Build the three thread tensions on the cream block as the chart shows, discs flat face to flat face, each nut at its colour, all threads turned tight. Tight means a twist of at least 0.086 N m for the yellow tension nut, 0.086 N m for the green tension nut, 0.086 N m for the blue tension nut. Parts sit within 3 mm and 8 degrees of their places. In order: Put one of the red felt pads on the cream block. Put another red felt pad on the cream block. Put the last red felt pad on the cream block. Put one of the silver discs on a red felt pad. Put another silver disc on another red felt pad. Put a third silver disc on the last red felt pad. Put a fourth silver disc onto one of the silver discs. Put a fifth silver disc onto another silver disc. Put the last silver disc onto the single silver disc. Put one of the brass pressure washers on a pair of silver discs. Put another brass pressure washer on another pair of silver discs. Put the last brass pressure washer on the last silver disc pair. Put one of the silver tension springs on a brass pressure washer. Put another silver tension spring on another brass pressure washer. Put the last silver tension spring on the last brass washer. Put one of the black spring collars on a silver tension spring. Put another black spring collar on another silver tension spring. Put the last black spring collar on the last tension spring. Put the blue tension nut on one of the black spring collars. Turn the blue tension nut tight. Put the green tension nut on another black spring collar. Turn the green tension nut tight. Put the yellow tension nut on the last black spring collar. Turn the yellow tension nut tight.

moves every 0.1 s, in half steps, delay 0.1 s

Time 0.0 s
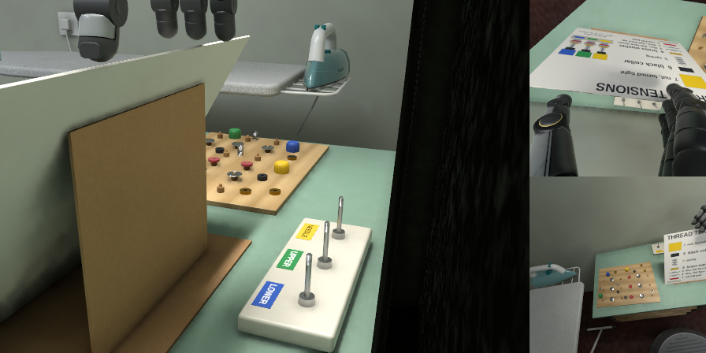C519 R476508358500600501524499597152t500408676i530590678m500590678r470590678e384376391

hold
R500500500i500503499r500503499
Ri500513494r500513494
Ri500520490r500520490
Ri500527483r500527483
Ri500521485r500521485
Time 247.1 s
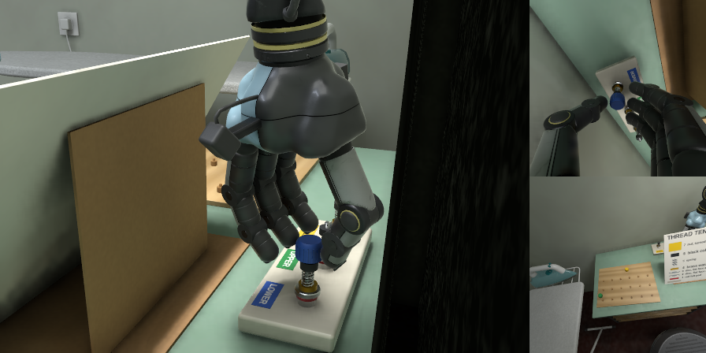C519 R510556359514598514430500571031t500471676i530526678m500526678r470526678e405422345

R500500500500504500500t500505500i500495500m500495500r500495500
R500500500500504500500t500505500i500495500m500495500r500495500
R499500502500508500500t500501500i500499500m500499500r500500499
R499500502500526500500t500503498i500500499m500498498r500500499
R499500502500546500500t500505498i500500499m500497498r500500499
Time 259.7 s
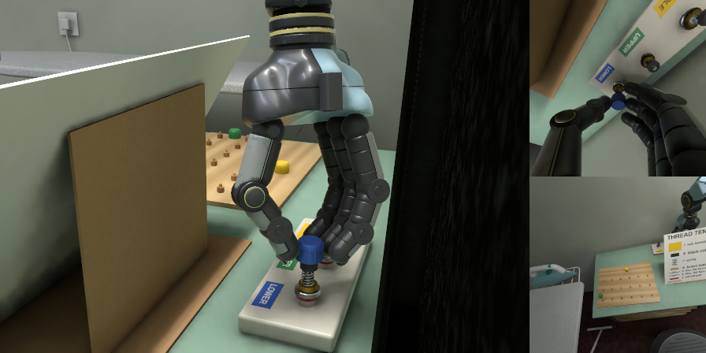C519 R510557359506598481595500532022t500477676i530518677m500523678r470518677e431404399

R503498499500492500500t500501500m500499500
R500500500500474500500t500499500m500501500
R500500500500452500500i500501500r500501500
R499500497500432500500i500502500m500501500r500502500
R499500497500418500500t500499500m500502500
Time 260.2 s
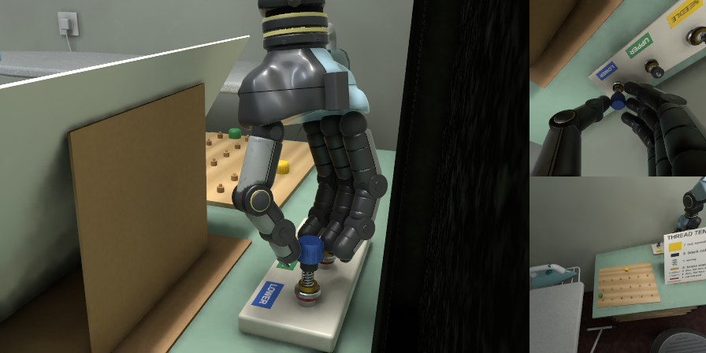C519 R510557359511598482584500554025t500475677i530518677m500524679r470518677e428404396

R499500497500414500500t500497499i500504500m500504500r500504500
R499498497503414499500t500493499i500507500m500505499r500507500
R499500497503416499500t500495499m500503499
R497500497502416501500t500497500i500505501m500500499r500505501
R499502497502416501500m500499500
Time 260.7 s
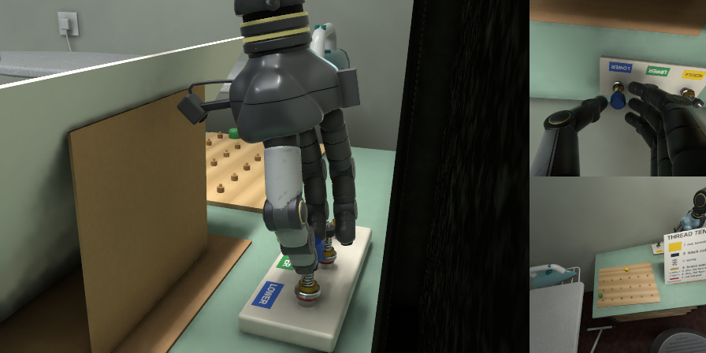C519 R510557359520598495522501598035t500470676i530525677m500529678r470525677e417405375

R500500496503416499500
R498500495503416499500
R499500497502418501500e461562410
R503502499502424501500
R502502496503436499500
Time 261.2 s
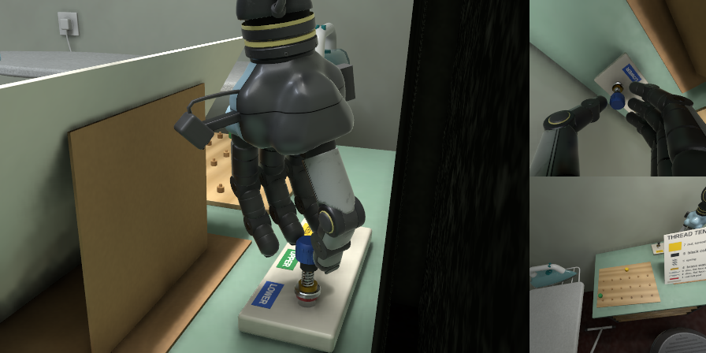C519 R510556359517598510448500585035t500470676i530527678m500528678r470527678e406417351

R501500498503462499500
hold
hold
hold
hold
hold
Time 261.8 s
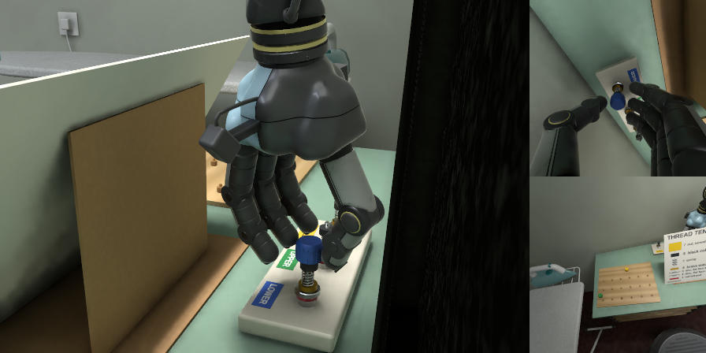C519 R510557359514598515429499571035t500470676i530527678m500528678r470527678e404424343

R499500502
R499502502
hold
R502500501
hold
Ri500499500r500499500
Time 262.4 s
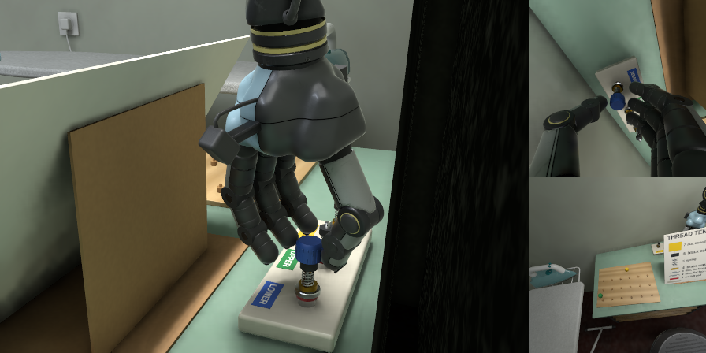C519 R510557359514598515429499571035t500470676i530527678m500528678r470527678e404424343

Rt500504500i500496500m500497500r500496500
R500500500498502499500t500505500i500495500m500496500r500495500
R502500501498504499500t500505500i500495500m500496500r500495500
R501498503500504500500t500505500i500495500m500496500r500494500
Rt500505500i500496500m500496500r500496500
R498500499500504500500t500501500m500495500
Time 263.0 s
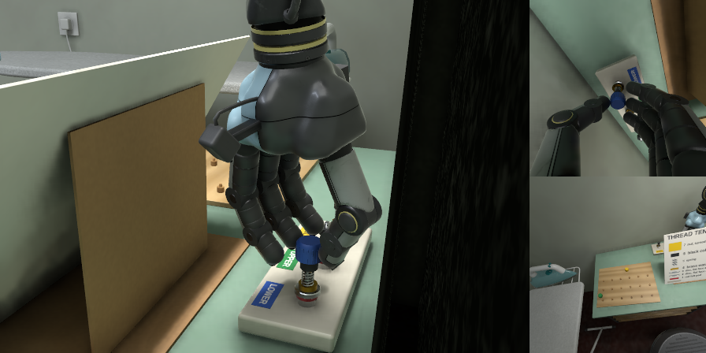C519 R511557359515598514431500572025t500475676i530521678m500523678r470521678e404423344

R498500499500518500500t500502499m500499500
R497500501500538500500t500505498i500498499m500498499r500498499
R499500502500558500500t500507498
R498500504500574500500i500498499m500496499r500497499
R498498504498582499500
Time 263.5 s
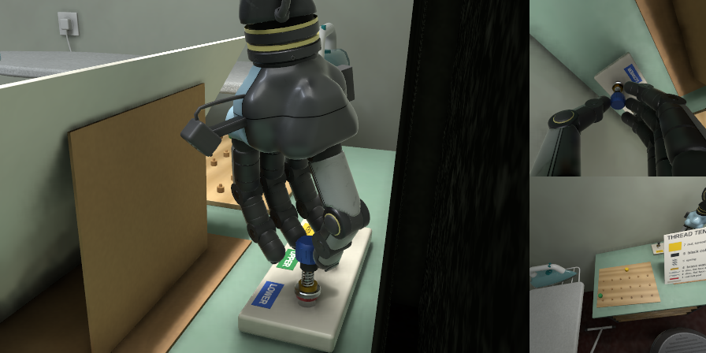C519 R510557359518598512446500584023t500476676i530518678m500523678r470518678e406418349

R498498504498584499500
R500498504500582500500i500499500
R500498504499582502500
R500498504499584502500
R501500507497584501500i500499500m500495498
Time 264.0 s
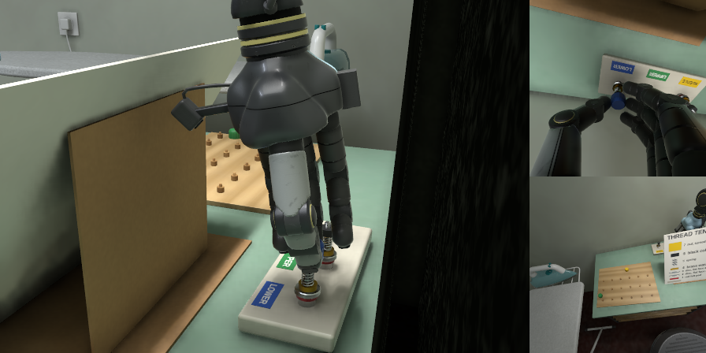C519 R510557359520598496525499597023t500477676i530516677m500523678r470516677e416406371

R502500505497584501500
R502498505497586501500
R503498503500582500500m500495499
R503498503500574500500
R503500503497550501500t500506498
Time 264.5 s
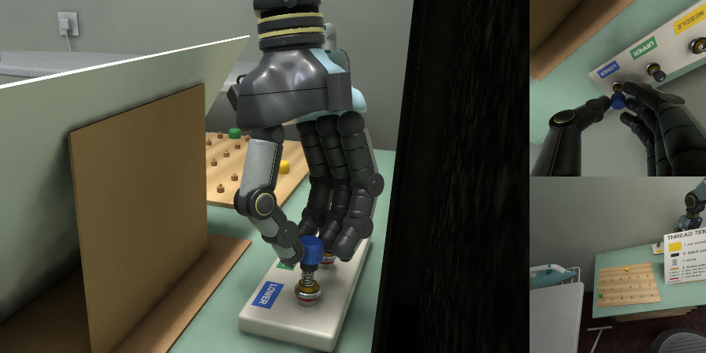C519 R510557359511598483585499552023t500477676i530516677m500523678r470516677e427404393

Rr500499500
hold
R501500503500500500500
R501500503
R500498500500498500500t500502499m500498499
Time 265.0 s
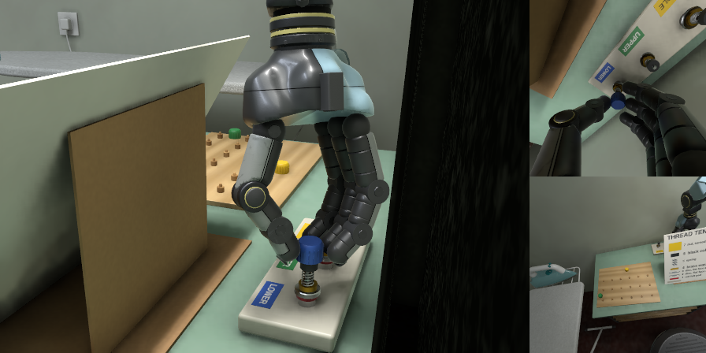C519 R510557359507598480595500532023t500477676i530516677m500523678r470515677e431405399

R500500500500496500500t500499500m500501500
R500500500500480500500i500501500r500501500
R500500500502458501500m500501500r500502500
R498498499502438501500t500499500i500502500m500501500
R499500497500422500500t500498500i500503500m500502500r500503500
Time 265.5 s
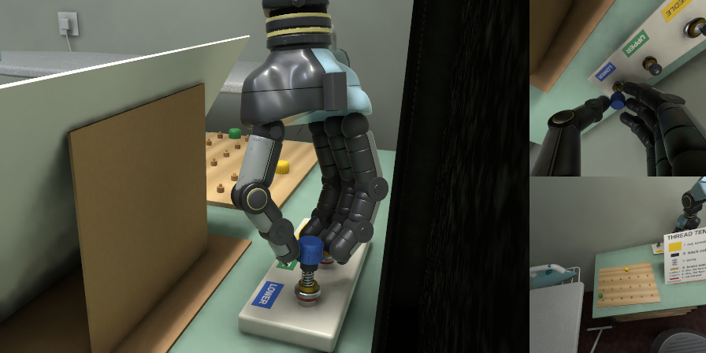C519 R510557360509598482589500546025t500475676i530516677m500524678r470516677e429404395

R498500499500414500500t500494500i500507500m500506500r500507500
R497500497500414500500t500494500i500509501m500505500r500510501
R498500495503416499500i500508501m500502500
R499500497503416499500t500500499m500499500
R499500497503416499500
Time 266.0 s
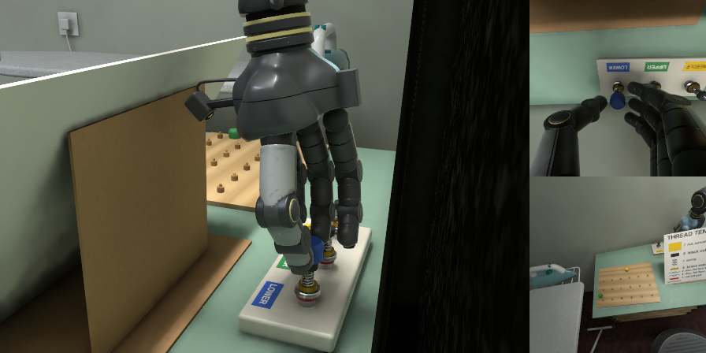C519 R510557359518598491540501591036t500470676i530524678m500529678r470524678e418405375

R501500498502418501500t500501500r500501500
R502500496502418501500r500501500
R502502496503416499500
R500502496503422499500
R501502498502430501500
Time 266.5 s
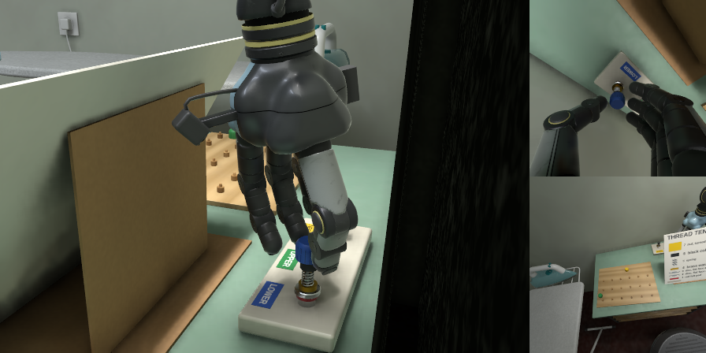C519 R510557359518598508458500591034t500470676i530527678m500527678r470527678e407416352

R502500501500454500500
hold
R498500499500496500500
hold
hold
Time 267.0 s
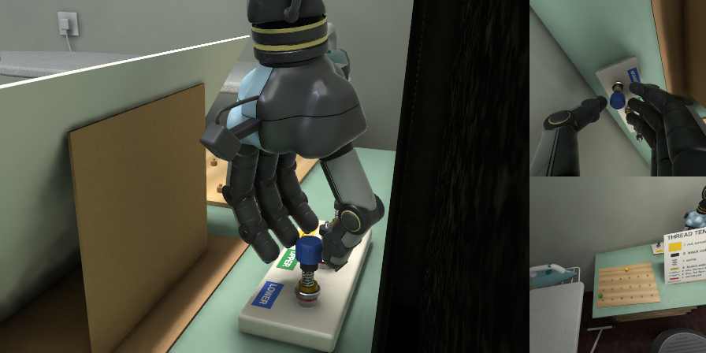C519 R510557359514598514429500571034t500470676i530527678m500527678r470527678e405424344

R500500500501504498500t500501500i500499500m500498500r500499500
Rt500505500i500495500m500495500r500495500
R498500499500504500500t500505500m500494500
Rt500505500i500495500m500494500r500495500
R499500502500504500500t500505500i500495500m500499500r500495500
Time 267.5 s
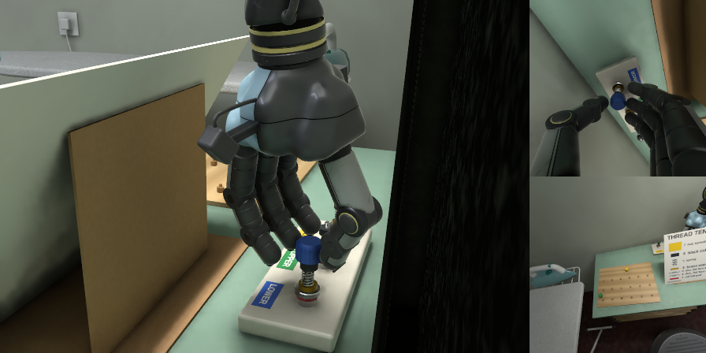C519 R510557359515598514431500572027t500473676i530523678m500524678r470524678e404423344

R500500500500508500500t500501500i500499500m500498500r500499500
R500500500500526500500t500503499m500497499
R499500502500546500500t500505498i500499499m500495498r500499499
R498498504500564500500
R498498504500576500500t500506498i500497499m500494498r500497499
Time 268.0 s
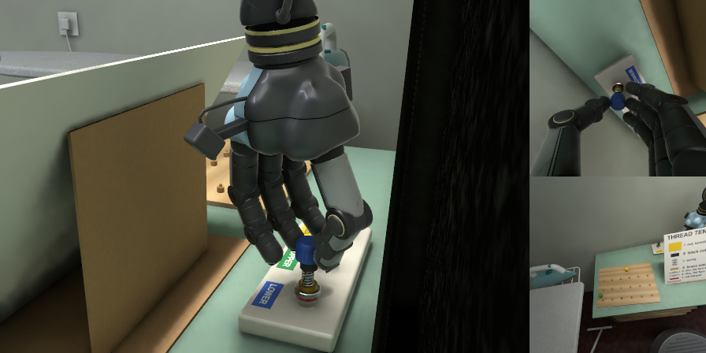C519 R510557359517598512446500584023t500476676i530520678m500523679r470521678e405419348

R500498504500582500500
R500498504498584499500
R500498504497584501500
R501498503499582502500
R503498503500582500500
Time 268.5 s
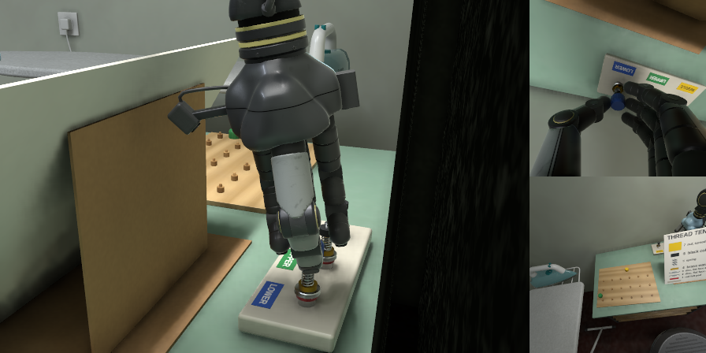C519 R510557359521598497517499599022t500477676i530518677m500522678r470518677e415407369

R503498503498584499500
R503498503497584501500
R504498502499584502500
R504498502499578502500
R504498502497564501500
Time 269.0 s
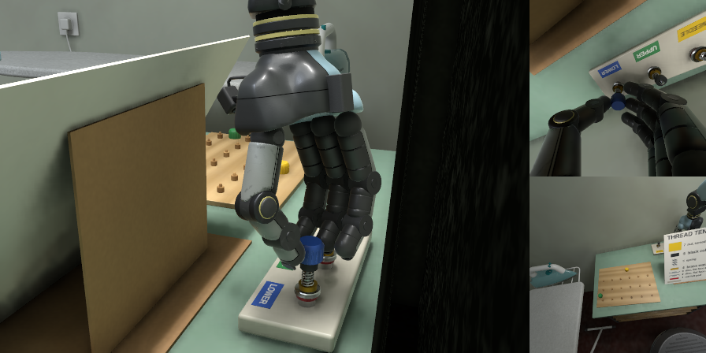C519 R510557359513598484581499559022t500477675i530518677m500523678r470518677e426403391

R502498501497538501500
hold
hold
hold
R501498498500498500500t500502499m500497499
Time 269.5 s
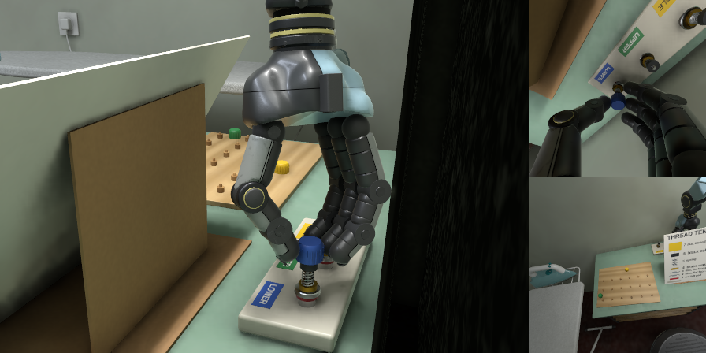C519 R510557359507598481595500532022t500476676i530518677m500522678r470518677e431405399

R501498498500492500500t500499500m500501500
R500498500500474500500i500501500r500501500
R498500499500452500500m500501500
R496500498500432500500t500499500i500502500m500501500r500502500
R497500497500420500500i500503500m500502500r500503500
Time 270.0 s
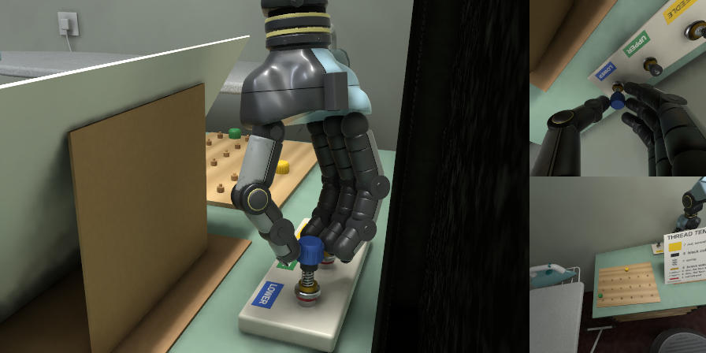C519 R510557359510598482587500549025t500475676i530518677m500523678r470519677e428404395

R496500498502414501500t500495500i500506500m500505500r500506500
R499500497502414501500t500496500i500507501m500504500r500506501
R499500497503416499500m500502500r500505501
R499500497503416499500r500503501
R498500495503416499500i500502500
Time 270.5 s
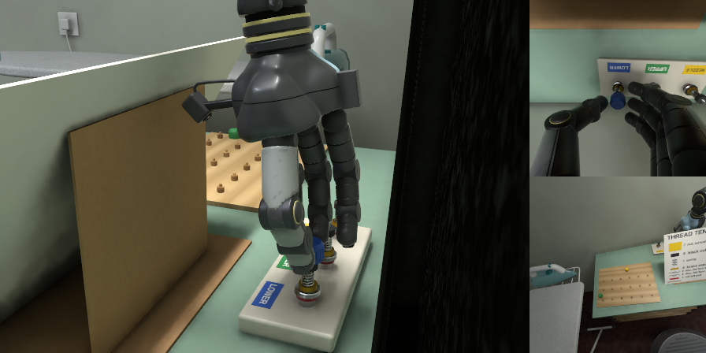C519 R510557359519598494529501596034t500471676i530525678m500528679r470525678e417405374

R500502496502416501500r500501500
R501502498502418501500i500501500r500501500e457556406
R501500498503418499500
R500500496503424499500
R499500497501436498500
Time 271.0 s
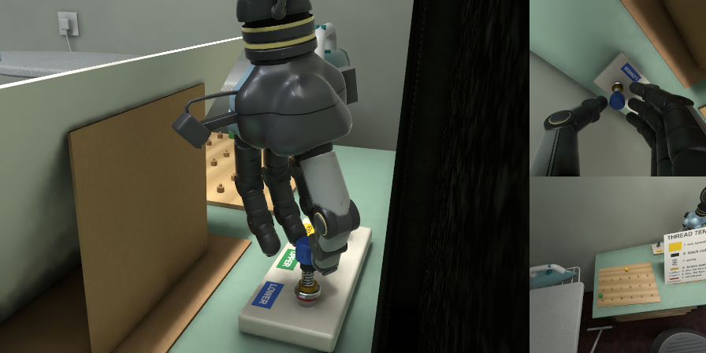C519 R510557359518598509454500589034t500470676i530527678m500528679r470527678e406417350

R502500501500462500500
hold
hold
hold
R499502502t500502500i500499500m500497499r500498500
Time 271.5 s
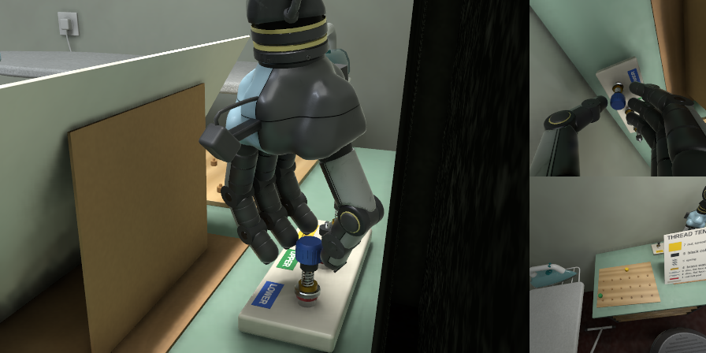C519 R510557359514598514429500571034t500470676i530527678m500528679r470527678e404424343

R499502502500502500500t500505500i500496500m500494499r500495500
R499500502500504500500t500505500m500494500
R500498500500504500500t500505500i500496500m500495500r500495500
R500500500500504500500t500502500i500496500m500495500r500495500
R500500500500508500500t500500499i500496500m500499500
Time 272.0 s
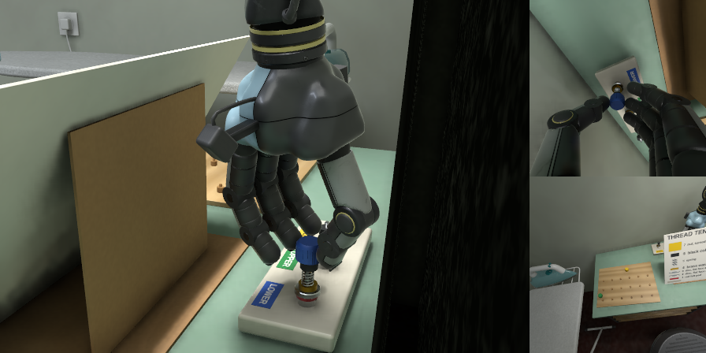C519 R510557359515598514431500573024t500475676i530523678m500522678r470522678e404424344

R499500502500526500500t500502499i500501500r500500499
R499500502500546500500t500506498i500500499m500498499r500500499
R499498502501566498500t500507498i500500499m500496498r500499499
R499498502500578500500
R500498504498582499500
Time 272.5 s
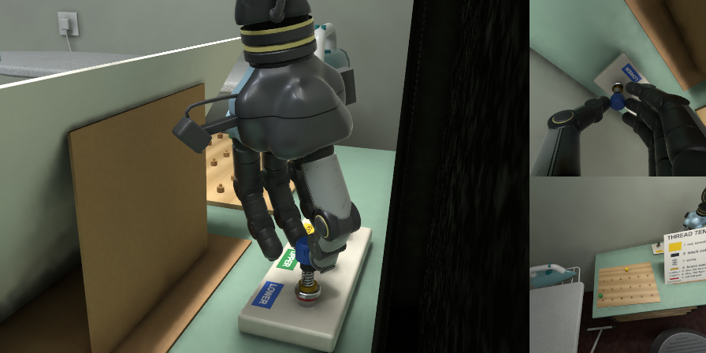C519 R510557359519598508464499593023t500476675i530521677m500523678r470519677e406417350

R500498504498582499500m500495499
R500498504500582500500
R501498503499582502500
R501498503497582501500
R501498503497584501500t500504499
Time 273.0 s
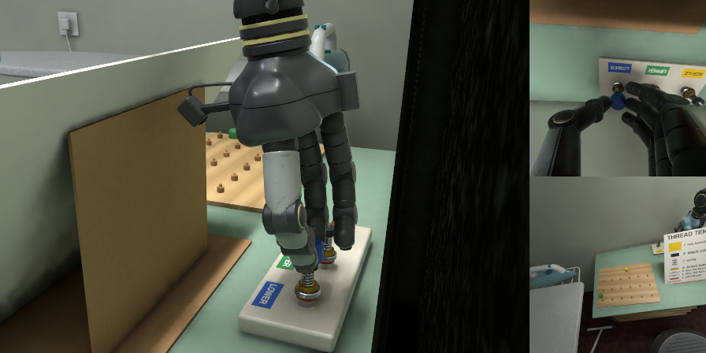C519 R510557359519598493538499592023t500477675i530521677m500523678r470519677e417406372

R503498503497586501500
R504498502499584502500
R504498502499578502500
R502500501497564501500
R502500501497538501500i500499500
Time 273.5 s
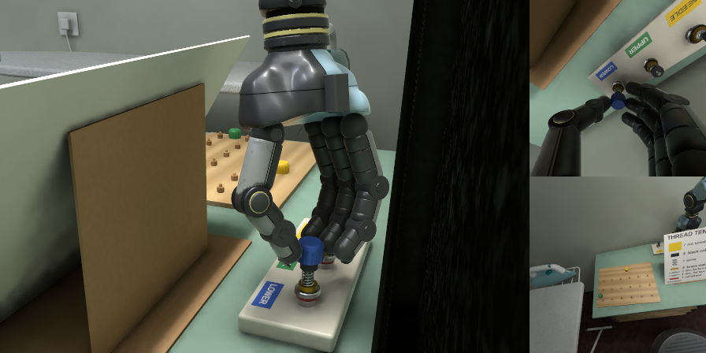C519 R510557359509598482591500542023t500476676i530521677m500523678r470519677e428404394

hold
hold
Rm500495498
Rt500503499m500496499
R500498500500498500500t500501500m500499500
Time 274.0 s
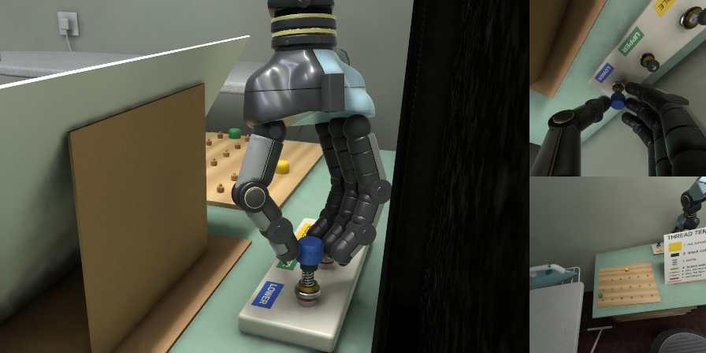C519 R510557359506598480595500532023t500476676i530520677m500522678r470519677e431405398

R499498502500492500500t500499500i500501500m500501500
R500500500500472500500r500501500
R498500499500450500500t500499500i500502500m500501500r500502500
R496500498500430500500i500502500m500502500
R496500498501418498500t500497500i500504500m500504500r500504500
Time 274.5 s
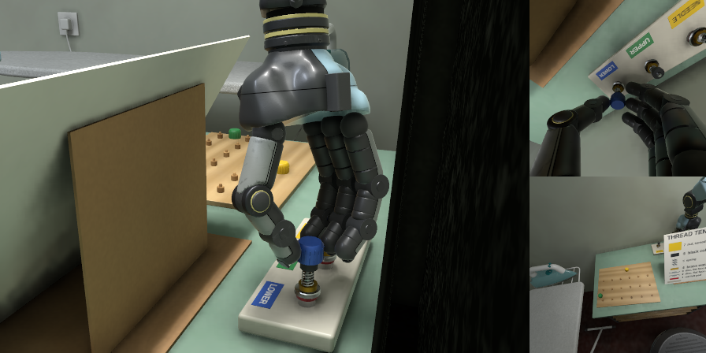C519 R510557359511598482583501555026t500474676i530521677m500524679r470520677e428404395

R498500499503414499500t500496500m500504500r500504500
R499498497502414501500m500503500r500504500
R499500497502416501500i500502501r500504501
R499502497503416499500i500502501
R498500495503416499500i500502501r500503501
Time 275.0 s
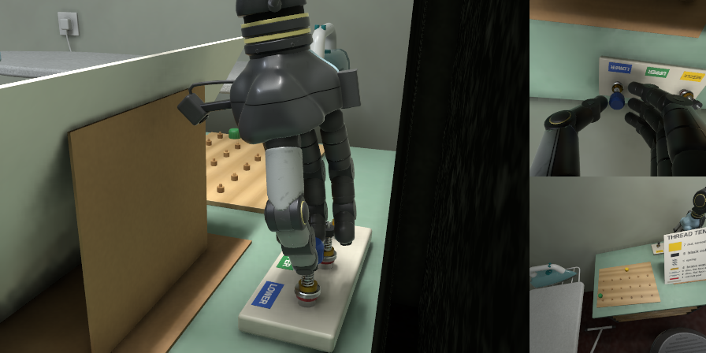C519 R510557360519598496520501598034t500471676i530525677m500528679r470525678e417405373

R500500496503416499500
R502500496503416499500i500501500
R501502498502420501500i500501500
R502500496500426500500
R501500498501438498500
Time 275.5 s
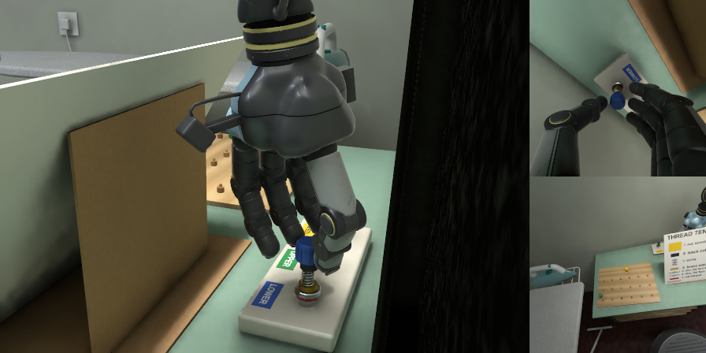C519 R510557359517598511447500585034t500470676i530527678m500528679r470527678e406418350

R501500498503464499500
hold
hold
hold
R497500501500502500500t500503500i500498500m500496500r500497500
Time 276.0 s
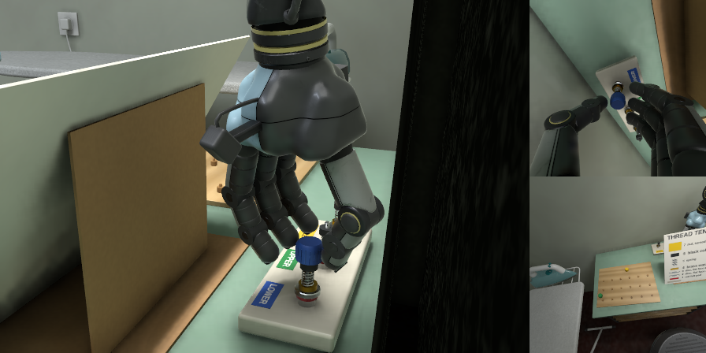C519 R510557359515598515429499571034t500470676i530527678m500528679r470527678e404424343

R498500504498504499500t500506500i500495500m500494500r500495500
Rm500494500r500495500
R500500500500504500500t500506500i500495500m500494500r500495500
Rt500500499i500495500r500495500
R498500499500506500500t500503499i500500499m500498499r500499500
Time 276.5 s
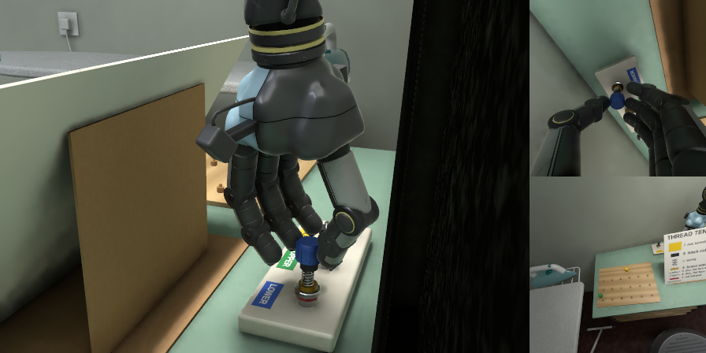C519 R510557359515598514432500573024t500475677i530522678m500522679r470521678e404423344

R499500502500526500500t500506498i500500499m500497498r500500499
R499500502500548500500t500507498r500500499
R498500504500566500500t500507498i500499500m500496499r500499499
R498500504500576500500m500495499
R498498504500582500500
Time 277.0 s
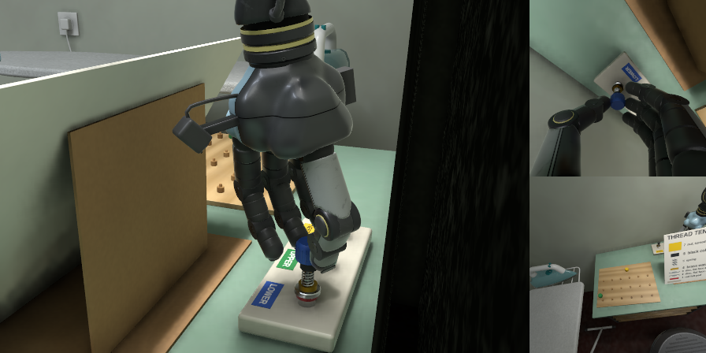C519 R510557359519598508464499593023t500476676i530520677m500522678r470520677e406417351

R498498504497584501500
R500500504497584501500
R500500504500582500500
R500498504500582500500
R501498503497584501500
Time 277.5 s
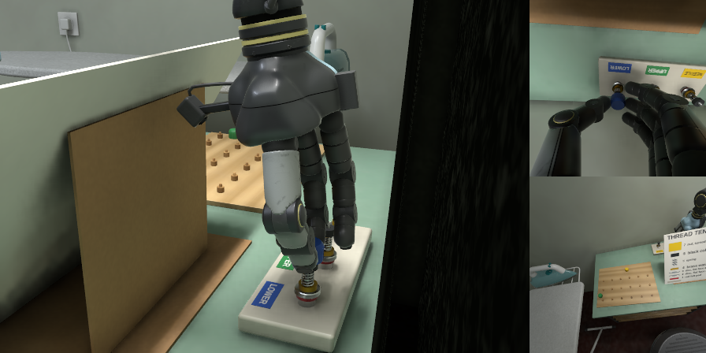C519 R510557359520598493538499593022t500477676i530520677m500523679r470519677e417405373

R503500503497586501500
R503500503499586502500
R503498503499578502500
R503498503497564501500
R502498501497538501500
